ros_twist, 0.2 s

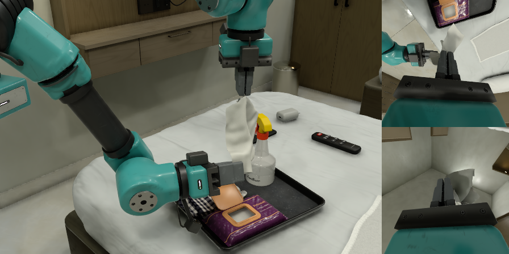R 785 137 748, 76 65 0, -61 72 -33, 2. L 760 235 885, -1 0 -100, 86 51 0, 2. Camera 999 -498 1170, -40 81 -44, 90 43 -2

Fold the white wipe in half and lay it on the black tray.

right_twist: {linear: {x: 0.027, y: -0.038, z: 0.095}, angular: {x: -0.76, y: -0.69, z: 0.00}}
right_gripper: {position: 0.003}
left_twist: {linear: {x: 0.000, y: 0.000, z: 0.000}, angular: {x: 0.00, y: 0.00, z: 0.00}}
left_gripper: {position: 0.002}
